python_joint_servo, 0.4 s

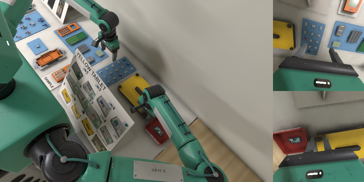R joints 84 49 -103 119 78 -77 72, 478 -207 39, -1 0 -100, 0 100 0, 30. L joints 98 39 -105 113 92 -79 73, 519 147 132, 0 0 -100, 0 100 0, 80. Torso joints 616. Base. Camera 113 -391 948, 40 30 -87, 74 -66 11
right.servo_j([1.459, 0.859, -1.801, 2.072, 1.354, -1.336, 1.249])
right.gripper.move(0.030)
left.servo_j([1.708, 0.684, -1.830, 1.974, 1.603, -1.372, 1.276])
left.gripper.move(0.080)
torso.move(0.616)
base.move(0.000, 0.000, 0.000)

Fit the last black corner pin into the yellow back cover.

right.servo_j([1.469, 0.863, -1.792, 2.079, 1.368, -1.348, 1.249])
right.gripper.move(0.032)
left.servo_j([1.708, 0.685, -1.830, 1.975, 1.602, -1.372, 1.277])
